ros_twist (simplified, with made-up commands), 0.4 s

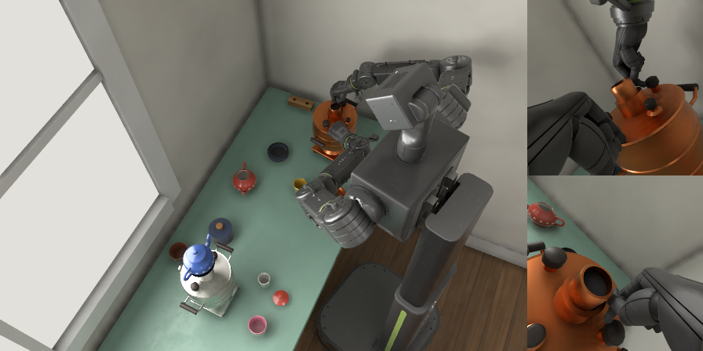R 508 -344 229, 0 1 -100, 95 32 0, 0, tips 27 59 87, 17 30 96, 6 38 52, -9 36 47, -18 35 43. L 436 -248 212, 41 -29 -86, -87 17 -47, 0, tips 17 -37 68, 15 -39 104, 5 -37 62, -8 -34 56, -19 -33 50. Base. Camera -231 704 1748, 41 -35 -84, -74 -66 -9

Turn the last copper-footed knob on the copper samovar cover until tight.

right_twist: {linear: {x: 0.000, y: -0.008, z: -0.011}, angular: {x: -0.02, y: -0.01, z: 0.39}}
right_gripper: {position: 0.008}
right_thumb: {thumb_x: -0.010, thumb_y: -0.116, thumb_z: 0.044}
right_index: {index_x: -0.023, index_y: 0.127, index_z: 0.067}
right_middle: {middle_x: 0.000, middle_y: -0.003, middle_z: 0.023}
right_ring: {ring_x: 0.001, ring_y: -0.001, ring_z: 0.012}
right_little: {little_x: -0.001, little_y: -0.002, little_z: 0.010}
left_twist: {linear: {x: 0.000, y: 0.000, z: 0.000}, angular: {x: 0.00, y: 0.00, z: 0.00}}
left_gripper: {position: 0.000}
left_thumb: {thumb_x: 0.000, thumb_y: 0.000, thumb_z: 0.000}
left_index: {index_x: 0.000, index_y: 0.000, index_z: 0.000}
left_middle: {middle_x: 0.000, middle_y: 0.000, middle_z: 0.000}
left_ring: {ring_x: 0.000, ring_y: 0.000, ring_z: 0.000}
left_little: {little_x: 0.000, little_y: 0.000, little_z: 0.000}
cmd_vel: {linear: {x: 0.000, y: 0.000}, angular: {z: 0.000}}
